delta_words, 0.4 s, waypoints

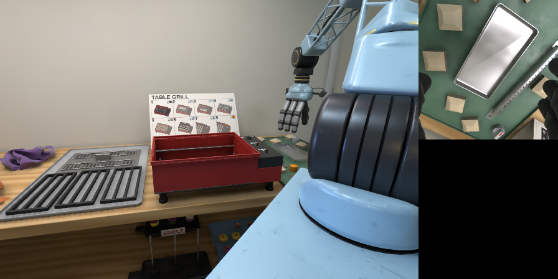R 392 224 965, 0 100 0, -72 0 -70, 146, tips 0 -86 177, 30 83 179, 0 83 179, -30 83 179. Base. Camera 372, 0 30 95, 100 0 0

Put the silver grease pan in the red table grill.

R left 10 down 34 near 5 cw 25 close 26t500513500i500487499m500487499r500487499 B500500500
